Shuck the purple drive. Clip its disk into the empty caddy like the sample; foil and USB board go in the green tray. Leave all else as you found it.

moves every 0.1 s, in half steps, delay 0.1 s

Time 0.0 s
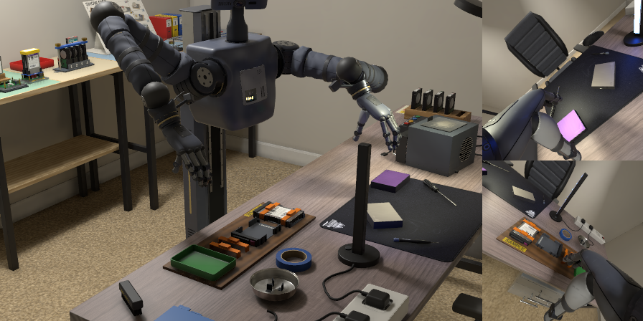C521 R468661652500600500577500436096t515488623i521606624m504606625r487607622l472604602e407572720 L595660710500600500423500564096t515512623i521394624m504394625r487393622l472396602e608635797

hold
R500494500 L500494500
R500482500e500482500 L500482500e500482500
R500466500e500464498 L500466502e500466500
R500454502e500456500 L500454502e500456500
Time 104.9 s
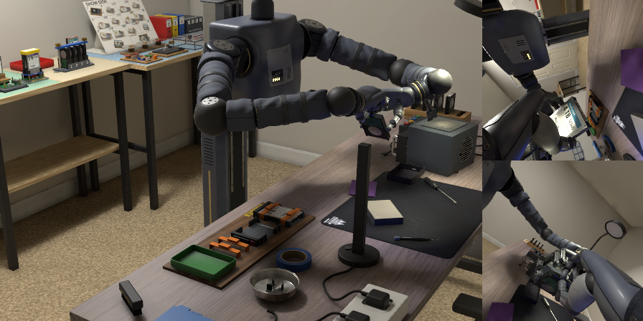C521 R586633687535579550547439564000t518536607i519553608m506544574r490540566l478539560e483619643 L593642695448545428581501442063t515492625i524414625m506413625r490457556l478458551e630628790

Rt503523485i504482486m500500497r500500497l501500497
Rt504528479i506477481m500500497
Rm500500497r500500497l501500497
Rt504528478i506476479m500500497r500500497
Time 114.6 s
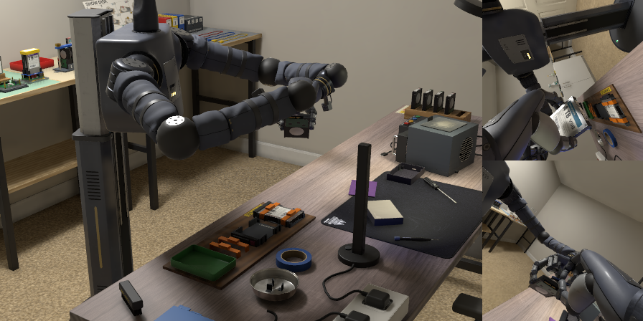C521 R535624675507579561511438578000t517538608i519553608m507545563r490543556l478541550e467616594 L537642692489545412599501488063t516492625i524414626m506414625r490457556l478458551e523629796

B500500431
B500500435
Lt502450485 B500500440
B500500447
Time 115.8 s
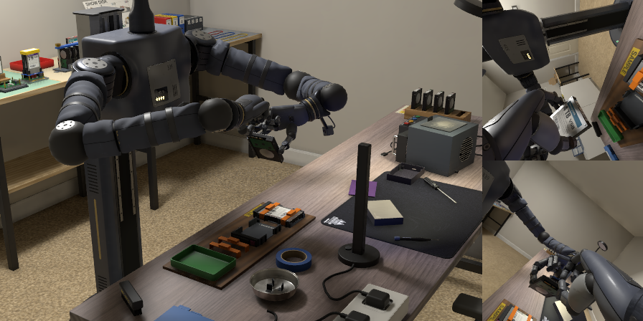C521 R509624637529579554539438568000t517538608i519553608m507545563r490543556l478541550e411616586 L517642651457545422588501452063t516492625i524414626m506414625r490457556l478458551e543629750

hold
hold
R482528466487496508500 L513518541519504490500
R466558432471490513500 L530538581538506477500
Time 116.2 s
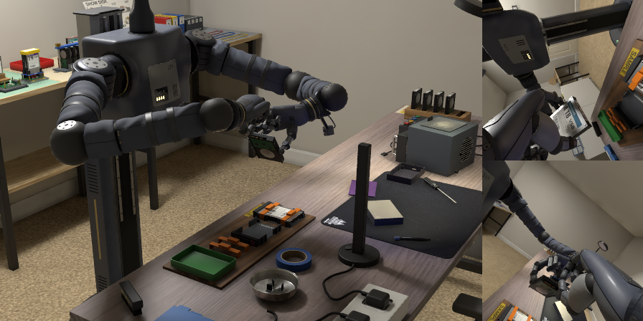C521 R508625636528580554539440570000t517538608i519553608m507545563r490543556l478541550e411616586 L517642652457547423588501452063t516492625i524414626m506414625r490457556l478458551e543629750

R460566418466488516500 L535544595545506473500e515462543
R460566420466488516500 L533546595545508473500e512462537
R460568420466488516500 L533546593545508473500e510464533
R460570418465488514500 L531546591545506473500
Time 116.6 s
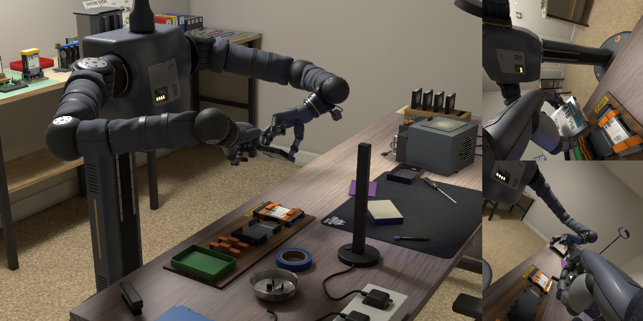C521 R499640617514593533538464585000t517538608i519553608m507545563r490543556l478541550e409613586 L525654674466577446585500447063t516492625i524414626m506414625r490457556l478458551e546622759

R460568420463488514500 L531546591545506471500
R461570422465488512500 L531550591543508471500
R465578430469490510500 L528560583537508473500
R469588439475494509500 L525572572532506478500e500500514
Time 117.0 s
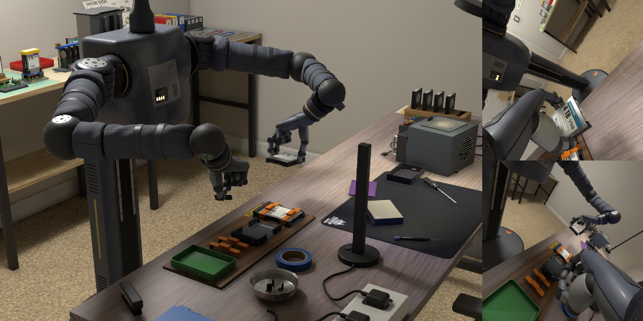C521 R490657599503600509532490594000t517538608i519553608m507545563r490543556l478541550e408613585 L533666695483595476582500443063t516492625i524414626m506414625r490457556l478458551e547617765

R476600452487496506500 L521588558521502487500
R484600464494498501500 L515592543
R490564483 L507562523
R498520496
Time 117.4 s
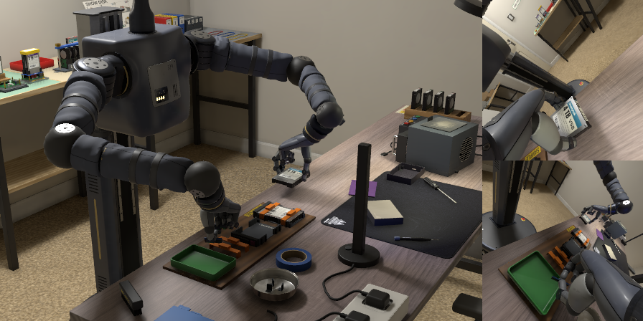C521 R485678589500600500530500596000t517538608i519553608m507545563r490543556l478541550e408617586 L537685707490599488581501442063t515492625i524414626m506414625r490457556l478458551e546621769

hold
hold
Lt502450485m500527492
hold
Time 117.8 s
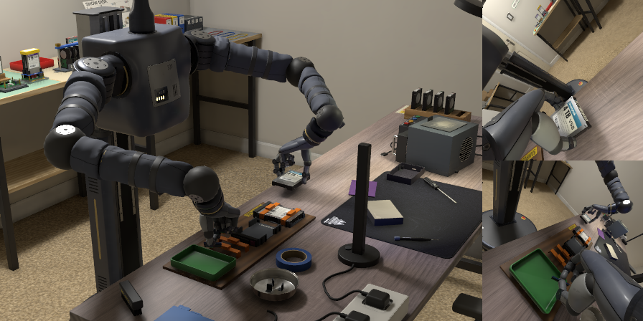C521 R485678589500600500529500596000t517538608i519553608m507545563r490543556l478541550e408618586 L537685707490599488581501442063t515492625i524414626m506414625r490457556l478458551e545622770

hold
L500498498
hold
hold
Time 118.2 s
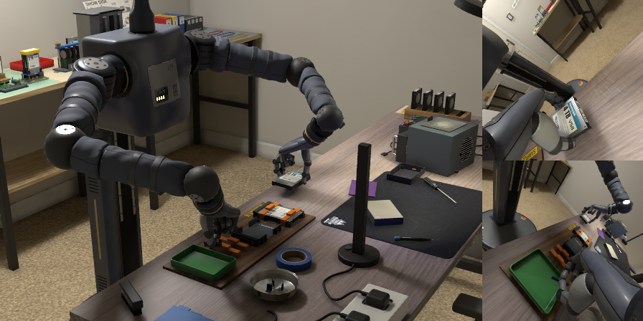C521 R485678589500600500530500596000t517538608i519553608m507545563r490543556l478541550e408618586 L537685707490599488581501442063t514492625i524414626m508413625r490457556l478458551e545623770

hold
R496520500t507531472i507472473 L500512502t506443479i497529495m498531490
R492540501 L500524502t507441478i497530495m498532490
R492548503 L500526500
R494544503 L500520500
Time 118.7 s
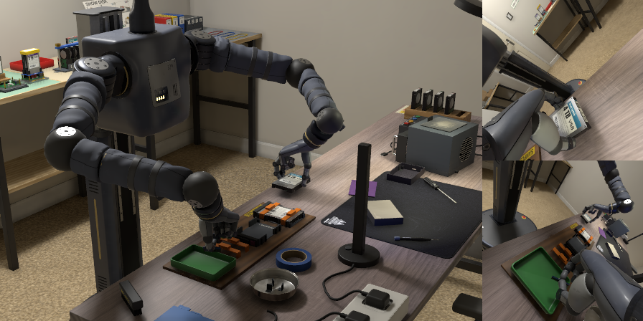C521 R485683589500600500530500595000t517538608i519553608m507545563r490543556l478541550e408620587 L537688707490599488581501442063t514491625i523414626m507414625r490457556l478458551e545624769

R496532500 L498514500
R496520500 L498510500
R500514500 L500510500
R500514500 L500510500
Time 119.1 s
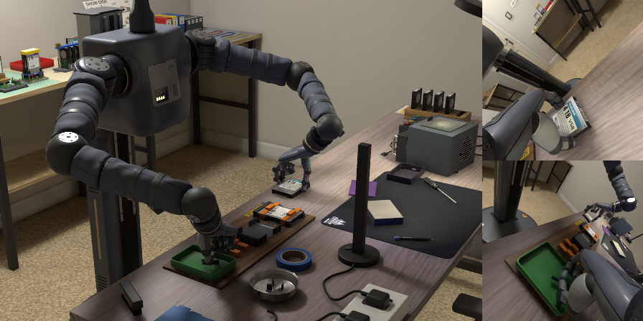C521 R484690589500600500530500596000t517538608i519553608m507545563r490543556l478541550e408623587 L537692707490599488581501442063t515491625i523414626m507414625r490457556l478458551e545626769

hold
hold
hold
R500500500t504518488i503483488
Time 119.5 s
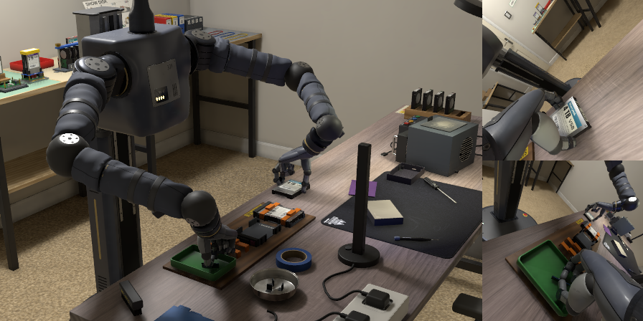C521 R484692589500600500530500596000t517538608i519553608m507545563r490543556l478541550e409623587 L537692707490599487581501442063t515491625i523414626m507414625r490457556l478458551e545626769

Rt499500500i500499500
Rt500499500i500502500
Rt500497500i500503500
Rt500496500i499504500
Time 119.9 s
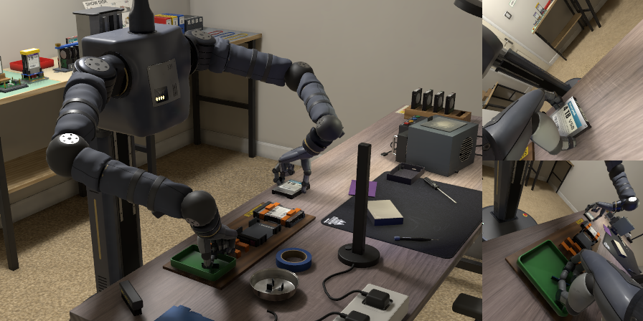C521 R484692589500600500530500596000t517537608i519553609m507545563r490543556l478541550e408623587 L537692707490599487581501442063t515491625i523414626m507414625r490457556l478458551e545626769

Rt500493499i499507500m500499503r500499502l500499501
Ri499507500m500499506r500497503l500499503
Rt500497499m500500506r500498506l501498506
Rt500500499m500500506r500499504l500500504
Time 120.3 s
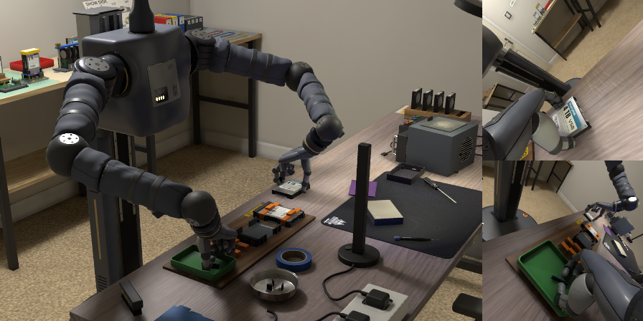C521 R484692589500600500530500596006t517531607i518561608m507544566r490542557l478541552e408623587 L537692707490599487581501442063t515491625i523414626m507414625r490457556l478458551e545626769

Ri500500499m500500505l500500502
Rm500500504r500500502l500500502
hold
Rr500500502
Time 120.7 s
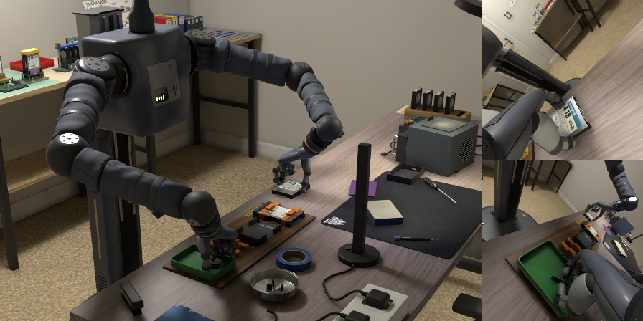C521 R484692589500600500530500596007t517531606i518562608m507544573r490540562l478540557e408623587 L537692707490599487581501442063t515491625i523414626m507414625r490457556l478458551e545626769

Rr500500502l501500502
Rr500500502
R502494500r500500502
R502484500
R500458500
R500420500
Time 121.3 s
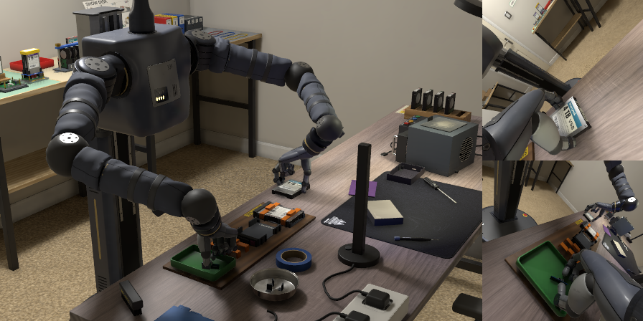C521 R484690589500600500530500596007t517531606i518562608m507544574r490540566l479540559e408623587 L537692707490599487581501442063t515491625i523414626m507414625r490457556l478458551e545626769

R500420500
R500460500
hold
R502502500
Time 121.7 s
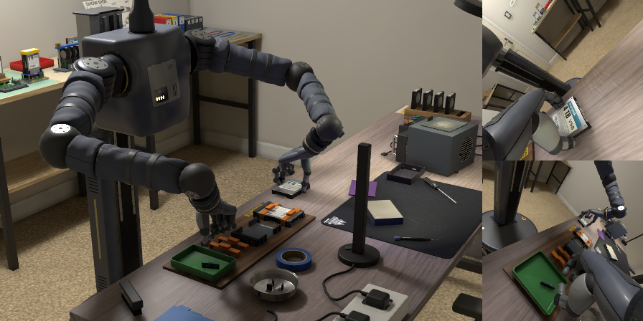C521 R483677589500600499530500596007t517531606i518562608m507544574r490540566l479540559e406618586 L537692707490599487581500442063t515491625i523414626m506414625r490457556l478458551e545626769

hold
hold
Lt507441477
Rt501497504i499505506
Rt501486514i497518515
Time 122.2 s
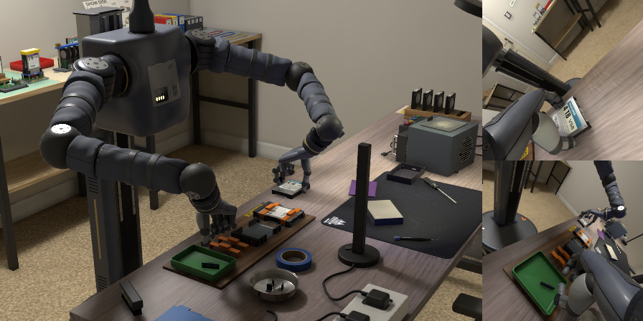C521 R483677589500600500530500596007t517531606i518563608m507544574r490540566l479540559e406618586 L537692707490599487581501442063t515491625i523414626m506413625r490457556l478458551e545626769

Rt500472518i497533516
Rt499466512i499535508
Rt498472502 L500506502500500500500
Rt498485498i501509498
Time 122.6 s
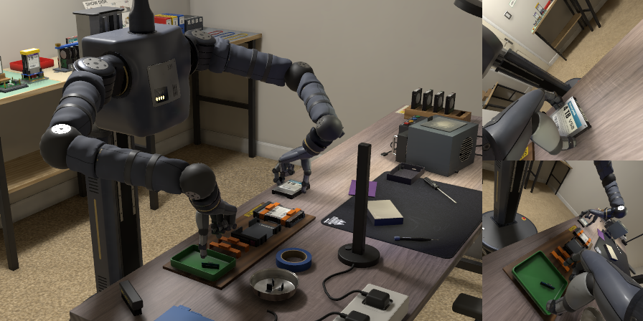C521 R483677589500600500530500596060t517498625i515602625m507544574r490540566l479540559e406618586 L537692707490599487581501442063t515491625i523414626m506413625r490457556l478458551e545626769

hold
hold
hold
R518480536506502503500t499503501i499496501
R537464574513504507500t499511501i499488501
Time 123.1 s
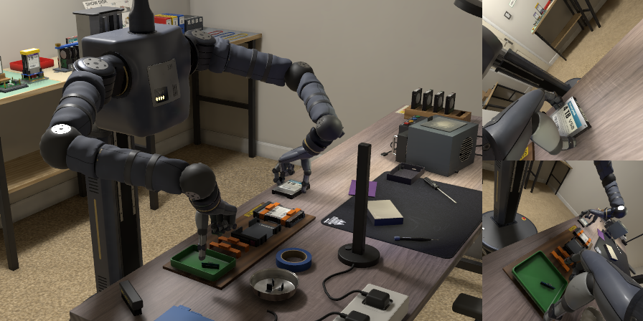C521 R484677590500600500530500595071t515488623i516604624m507544574r490540566l479540559e406618586 L537692707490599487581500442063t515491625i523414626m506414625r490457556l478458551e545626769

R545474593515506508500t500511501i500488501e532496500 L500508502
R548492599517508508500t500512500i500491499
R550500603519508508500t500511500i500491500
R551502605519506506500t500512500i500489500
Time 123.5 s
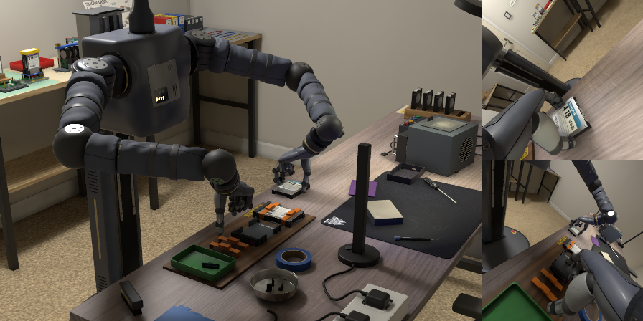C521 R494672611494599513535490593049t515503624i515589625m507544574r490540566l479540559e413618586 L537692707490599487581500442063t515491625i523414626m506414625r490457556l478458551e545626769

R551500605519506506500t500512500i500489500 L500510502
R548500603519508506500t500510500i500490500
R548502603519508506500t500509500i500488500
R548502603519506506500t500509500i500487500
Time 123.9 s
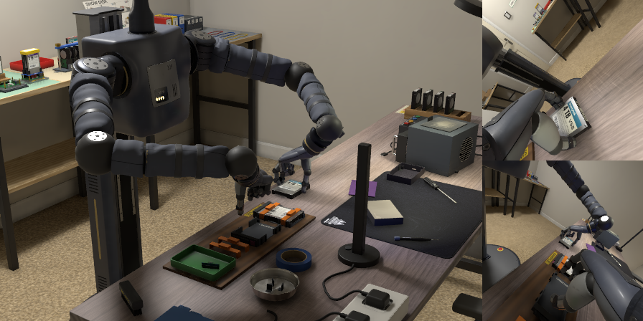C521 R504672635490596527540479589028t515517625i515575626m507544574r490540566l479540559e424623589 L537692707490599487581501442063t515491625i523414626m506414625r490457556l478458551e545626769

R550500603519506506500t500509500i500493500 L500512502
R550502603519508506500t500507500i500497500
R550502603519508506500t501514496i502483495m500500499r500500499l500500499
R548502603519508504500t500502500i500497500m500500501r500500501l500499500
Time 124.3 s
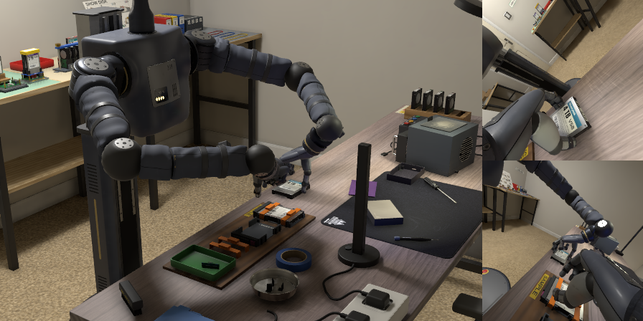C521 R515672659487590541546469583012t515527625i515565626m507544574r490540566l479540559e436629595 L537692707490599487581501442063t515491625i523414625m506414625r490457556l478458551e545626769

R548510603521508504500t501510497i502490497m500499500r499500500 L500514502
R548522599519508504500t503524491i504479490m500500497r500500498l500500498
R542542586512504503500t500498501i499506501m499500500r500500501l500500501
R536560568r500500501
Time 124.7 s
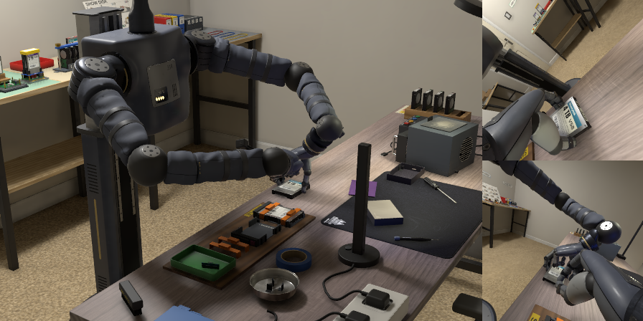C521 R525675682486583553551460576000t516540621i518550622m507544572r490540565l478539558e448636605 L537692707490599487581501442063t515491625i523414625m506414625r490457556l478458551e545626769

R530558553m500500502 L500516502
R527544539
R516524520
hold
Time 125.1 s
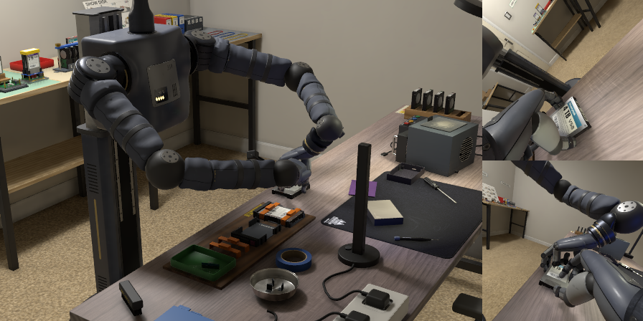C521 R531686693486583555551459575007t515531624i515563625m506544574r490540566l478539560e456643616 L537692707490599487581501442063t515491625i523414625m506414625r490457556l478458551e545626769

Lt506441477i499531494m499531491
hold
hold
hold
hold
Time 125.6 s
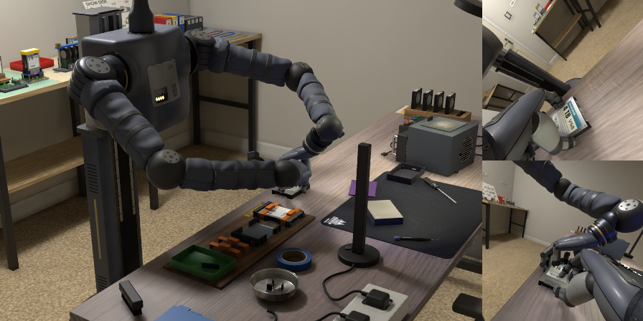C521 R531686693486583554551459575008t515530624i515563625m506544574r490540566l478539560e457643617 L537692707490599487581501442063t515491625i523414625m506413625r490457556l478458551e545626769

hold
R504502500
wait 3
R500508502500502500500
R500516504500504500500
